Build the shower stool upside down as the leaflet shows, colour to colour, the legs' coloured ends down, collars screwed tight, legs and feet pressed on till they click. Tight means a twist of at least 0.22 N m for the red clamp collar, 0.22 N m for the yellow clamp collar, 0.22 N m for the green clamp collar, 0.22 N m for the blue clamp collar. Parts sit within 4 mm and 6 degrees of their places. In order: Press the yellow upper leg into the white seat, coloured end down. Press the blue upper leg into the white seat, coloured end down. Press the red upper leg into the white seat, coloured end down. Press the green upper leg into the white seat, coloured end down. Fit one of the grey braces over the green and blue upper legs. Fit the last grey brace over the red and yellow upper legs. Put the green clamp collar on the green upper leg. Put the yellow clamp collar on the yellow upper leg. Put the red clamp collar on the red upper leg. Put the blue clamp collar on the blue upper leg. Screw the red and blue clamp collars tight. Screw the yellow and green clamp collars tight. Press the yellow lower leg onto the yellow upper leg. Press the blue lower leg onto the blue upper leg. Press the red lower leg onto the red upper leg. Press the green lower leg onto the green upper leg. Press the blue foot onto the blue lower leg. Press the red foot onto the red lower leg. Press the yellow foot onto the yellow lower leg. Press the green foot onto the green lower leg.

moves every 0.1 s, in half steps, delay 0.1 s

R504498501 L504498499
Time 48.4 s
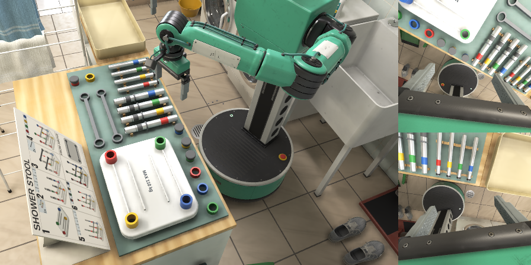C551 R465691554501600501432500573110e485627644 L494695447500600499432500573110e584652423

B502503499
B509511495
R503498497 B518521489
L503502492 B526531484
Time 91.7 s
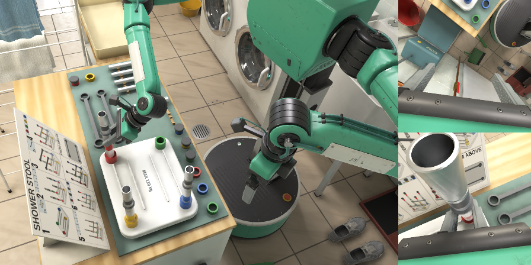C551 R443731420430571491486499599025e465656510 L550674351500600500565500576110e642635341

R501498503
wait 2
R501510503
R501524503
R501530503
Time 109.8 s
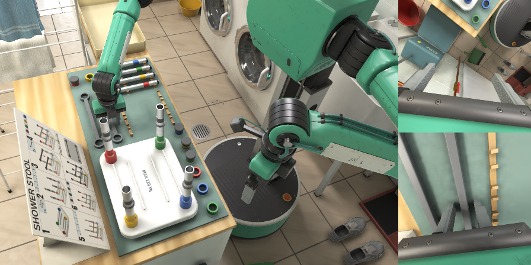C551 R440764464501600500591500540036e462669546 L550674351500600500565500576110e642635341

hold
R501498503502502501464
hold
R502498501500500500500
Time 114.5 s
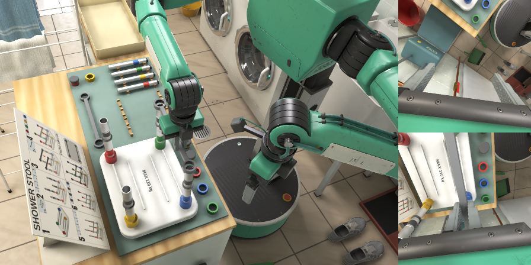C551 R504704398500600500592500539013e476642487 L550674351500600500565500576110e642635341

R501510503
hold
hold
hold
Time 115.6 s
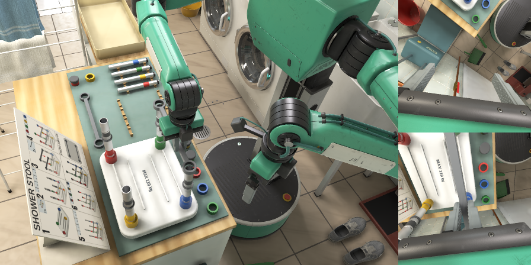C551 R504705398499600501592500540013e476643486 L550674351500600500565500576110e642635341

R504506506498506499500
hold
R503506503500500500500
R501506503500498500500
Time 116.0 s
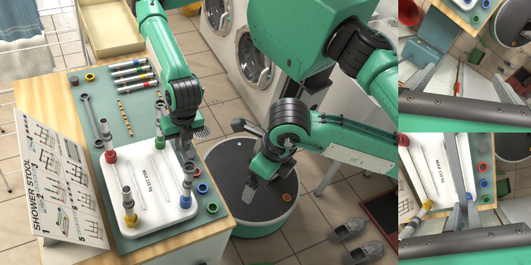C551 R504705398499600500592501538013e476643487 L550674351500600500565500576110e642635341

hold
R499506502500496500500
hold
hold
hold
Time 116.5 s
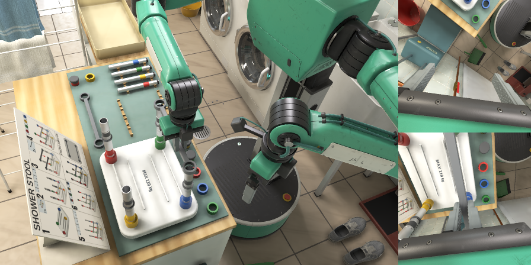C551 R504705398499600500592500539013e476643487 L550674351500600500565500576110e642635341

R501500503
R501494504
R501490504
R501488503
hold
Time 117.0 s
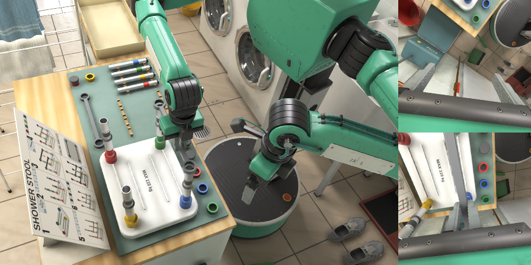C551 R504704398499600501592500540013e476642487 L550674351500600500565500576110e642635341

hold
R501498504
R501498504
hold
R501500504498502499500
R501504504
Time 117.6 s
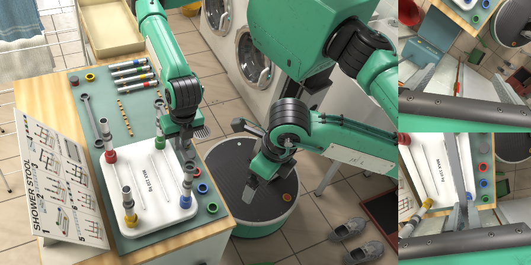C551 R504704398499600500592500540013e476642487 L550674351500600500565500576110e642635341

R501510504
R501512503
R501508503
hold
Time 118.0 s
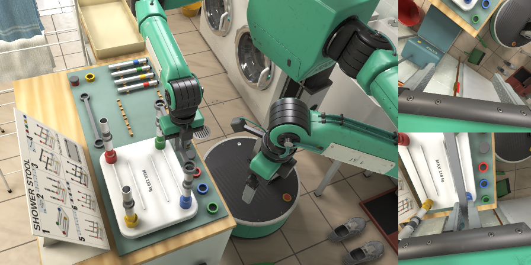C551 R504705398500600500592500539013e476643487 L550674351500600500565500576110e642635341

hold
R499506502501498498500
hold
R499506502500496500500
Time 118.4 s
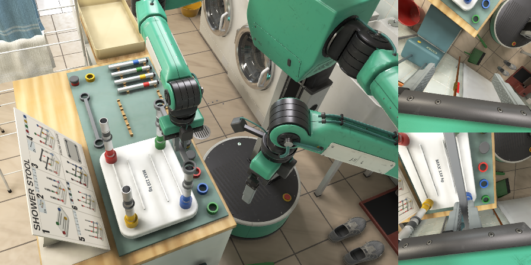C551 R504705398500600500592500540013e476643487 L550674351500600500565500576110e642635341

hold
R501506503500500500500
R503506503500502500500
R505506504500504500500
R505506504500506500500
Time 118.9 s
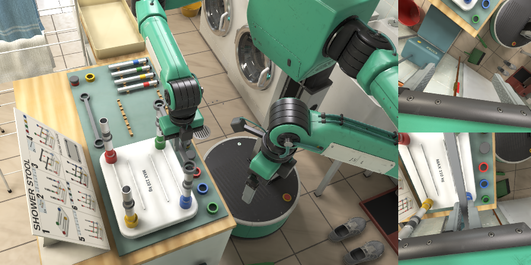C551 R504705398500600500592500540013e476643487 L550674351500600500565500576110e642635341

hold
hold
R501506503501498498500
R499506502
hold
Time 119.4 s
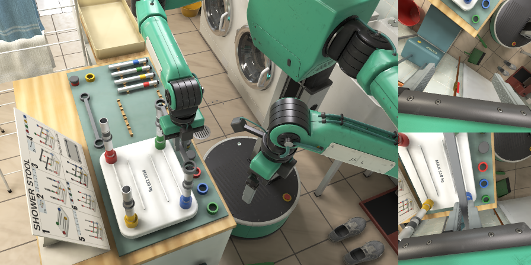C551 R504705398500600500592500538013e476643487 L550674351500600500565500576110e642635341

hold
R499500504
R499494504
R499490504
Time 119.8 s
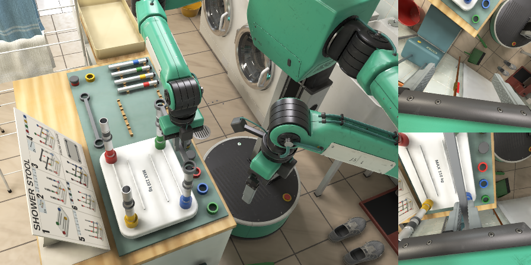C551 R504705398500600500592500539013e476643487 L550674351500600500565500576110e642635341

R501488504
hold
hold
hold
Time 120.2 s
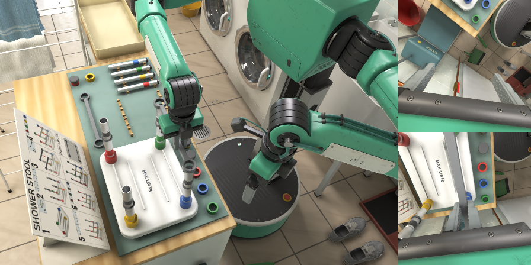C551 R504704398500600500592499539013e476642487 L550674351500600500565500576110e642635341

hold
R499502502499500502500
R501504503
R501508503499498502500
R501510503
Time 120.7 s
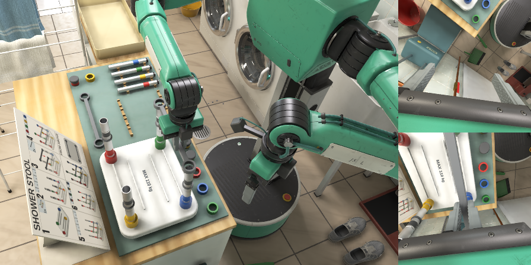C551 R504704398500600500592500539013e476643487 L550674351500600500565500576110e642635341

R501508503
hold
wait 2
R499506502498498499500
R499506502498496499500
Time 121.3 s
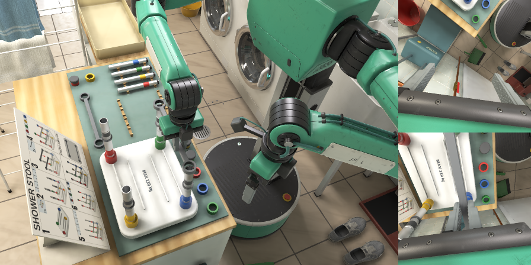C551 R504705398499600500592500540013e476643487 L550674351500600500565500576110e642635341

hold
R499506502500498500500
R501506503500502500500
R503506503500504500500
R505506504500506500500e501500498
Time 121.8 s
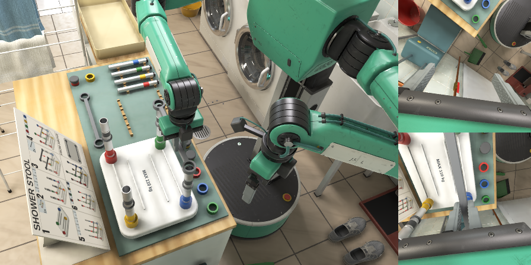C551 R504705398499600500591500540013e476643487 L550674351500600500565500576110e642635341

Re503498499
R501506503500502500500
R499506502500498500500
hold
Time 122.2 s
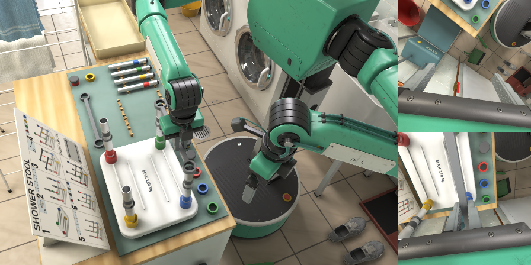C551 R504705398499600500592501539013e476642487 L550674351500600500565500576110e642635341

hold
R500500500
R502494501
R502490501
R501488503
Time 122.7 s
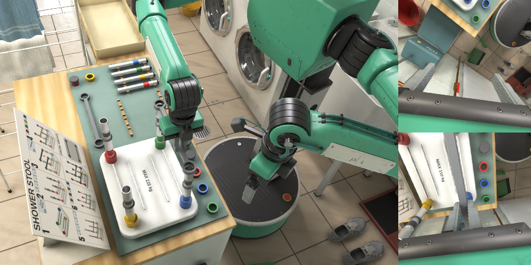C551 R504705398499600500592500539013e476642487 L550674351500600500565500576110e642635341

hold
hold
hold
R501498503
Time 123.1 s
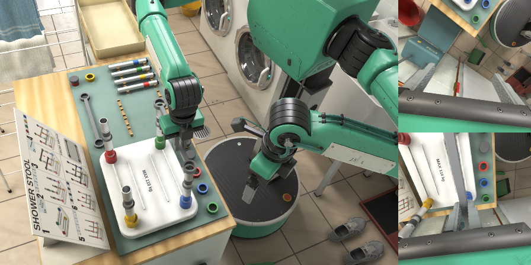C551 R504704398499600500592500539013e476641487 L550674351500600500565500576110e642635341

hold
R501500503
R501504503
R503510503
R501512504
hold
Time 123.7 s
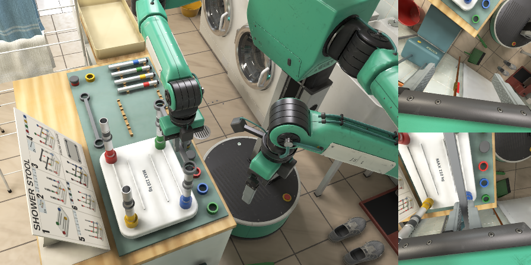C551 R504705397499600500592500539013e476642486 L550674351500600500565500576110e642635341

hold
R501498503
hold
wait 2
R501526504
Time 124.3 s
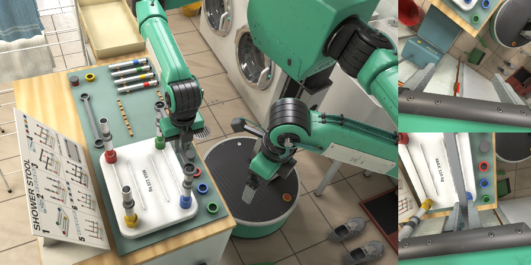C551 R504706397499600500592500539013e477643486 L550674351500600500565500576110e642635341

R501556504
R501574504
R501570504498500499500
R501554504
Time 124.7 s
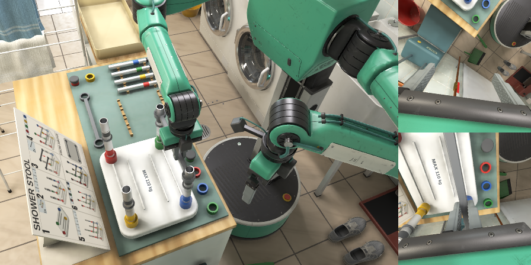C551 R504718397500600500592500539013e477648486 L550674351500600500565500576110e642635341

R501534504
R501516503
R501508503
hold
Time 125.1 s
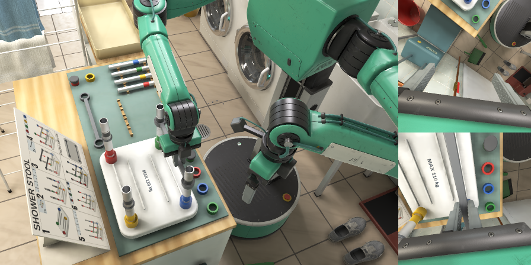C551 R504725397500600499592500539013e477653486 L550674351500600500565500576110e642635341

hold
hold
R501498504498500499523
hold
hold
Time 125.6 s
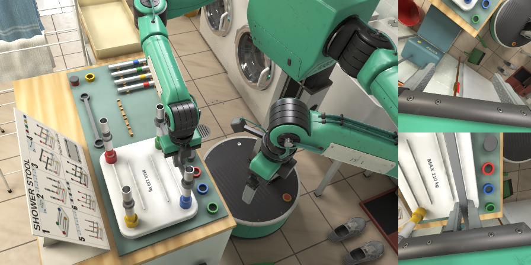C551 R504725397500600500592500540021e477653486 L550674351500600500565500576110e642635341

hold
R499490504
R496478505
R490462511
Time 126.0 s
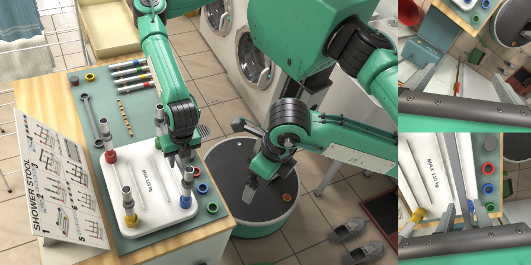C551 R504724398500600499592500540036e477653486 L550674351500600500565500576110e642635341

R478452520
R464448532
R449448544502500501500
R436456552
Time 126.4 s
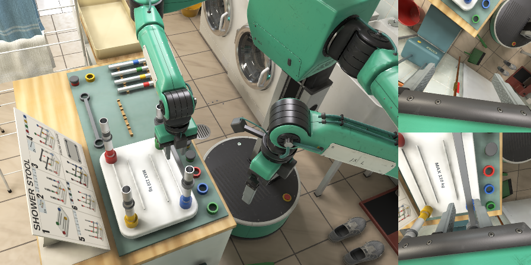C551 R500716401500600499592500539036e474648491 L550674351500600500565500576110e642635341

R425470559
R417486565
R414500568
R413510570
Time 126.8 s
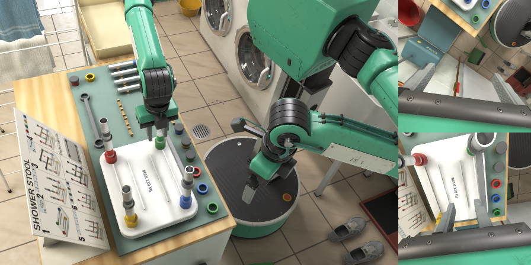C551 R485709412500600500592500540036e467644504 L550674351500600500565500576110e642635341

R413516570
R416520569
R417524567
R417528565
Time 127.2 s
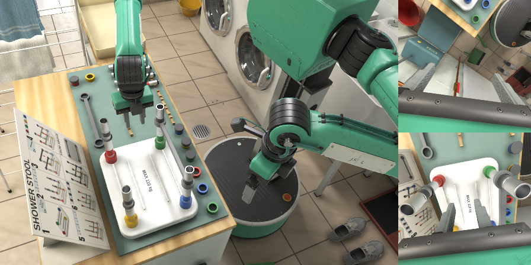C551 R467713426500600500592500540036e462646519 L550674351500600500565500576110e642635341

R417532565
R417538565
R420542564
R422546563
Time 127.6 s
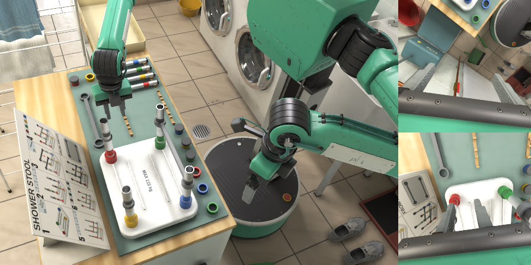C551 R449719439500600500592500540036e459649531 L550674351500600500565500576110e642635341

R425552561e499522529
R431560555e501524522
R440568547
R451570540
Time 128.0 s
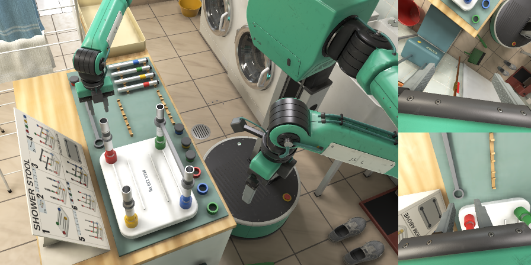C551 R433731450501600500592500540036e459654538 L550674351500600500565500576110e642635341

R462566532
R476554522
R487542513
R496526507
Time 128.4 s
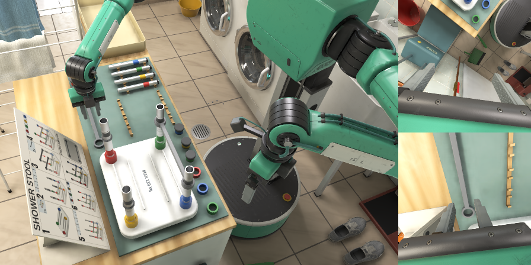C551 R425744457501600500592499540036e460661539 L550674351500600500565500576110e642635341

R499510504
hold
R501498503500498500500
hold
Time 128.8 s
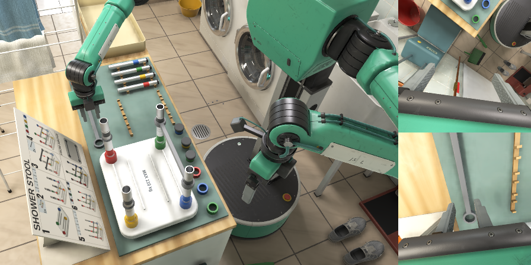C551 R424748457500600500592500540036e460662538 L550674351500600500565500576110e642635341

hold
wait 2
R502498501
R503498499
hold
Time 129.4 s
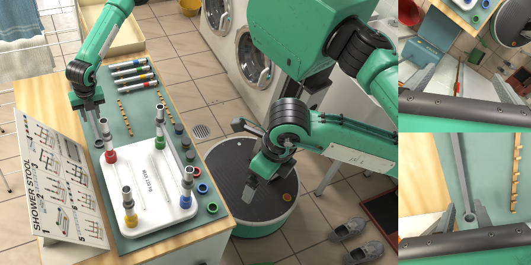C551 R424748457501600500591500540036e460662538 L550674351500600500565500576110e642635341

hold
hold
R501540503502502501500
R503580505
R505586504
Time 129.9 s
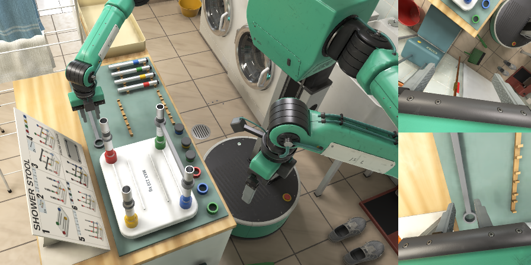C551 R424750457500600500592500540036e461664537 L550674351500600500565500576110e642635341

R501556503
R501526503
hold
hold
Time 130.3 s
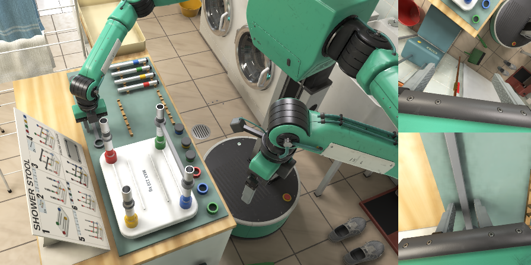C551 R424764457501600501592499540036e463671533 L550674351500600500565500576110e642635341

hold
R502498501499500502464 L501498503500500500460
L501498503500500500460
R501498503 L501498503500500500460
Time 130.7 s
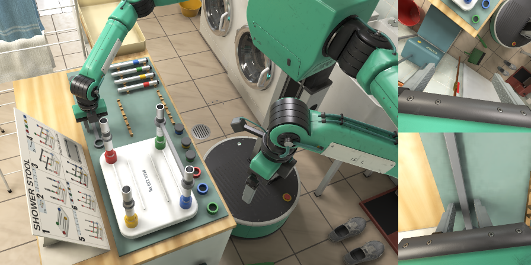C551 R424764457500600500592500540035e463671534 L550674351500600500565500576104e642635341

L501498503498500499470
hold
hold
R501496503500504500500
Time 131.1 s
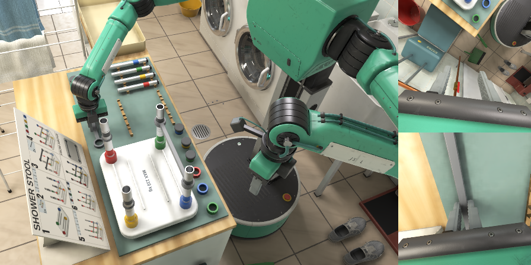C551 R424764457500600500592500540013e463671534 L550674351500600500565500576052e642635341

R501490503500516500500 L501504504
R502480501500530500500 L499508508500498500500
R502470501500538500500 L499512510
R501460503498540499500 L497512509500496500500
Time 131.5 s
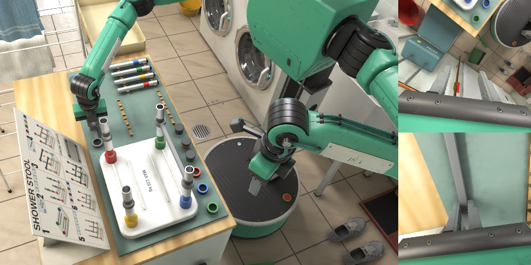C551 R424762457500600500596500529013e462670534 L550675352500600500565500576052e642635341

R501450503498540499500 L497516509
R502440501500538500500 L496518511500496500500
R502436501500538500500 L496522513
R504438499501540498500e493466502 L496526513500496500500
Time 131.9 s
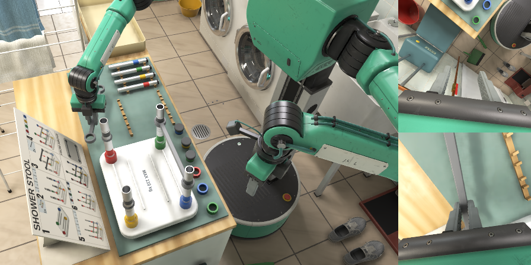C551 R424753457500600500600500501013e461665537 L549679353500600500563500578052e641636341

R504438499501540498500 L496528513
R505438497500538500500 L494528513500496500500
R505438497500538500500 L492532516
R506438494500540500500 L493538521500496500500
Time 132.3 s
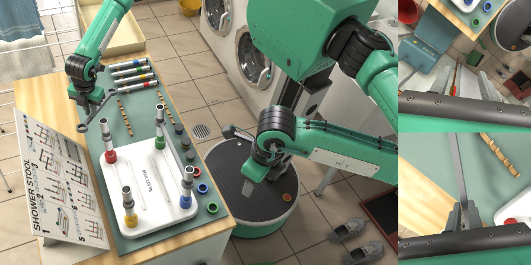C551 R425740457500600500596500473014e459658540 L548685355500600500561500579052e640638341

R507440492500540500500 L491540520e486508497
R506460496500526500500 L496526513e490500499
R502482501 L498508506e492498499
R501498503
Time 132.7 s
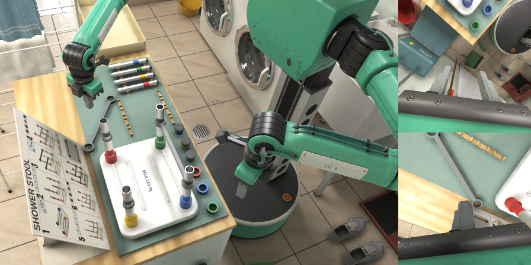C551 R426729455500600500586500449000e459653540 L546692359500600500560500580052e638640340

R501498503500500500536 L501498503
R504508501500494500500
R502520501500484500500
R503534499500476500500
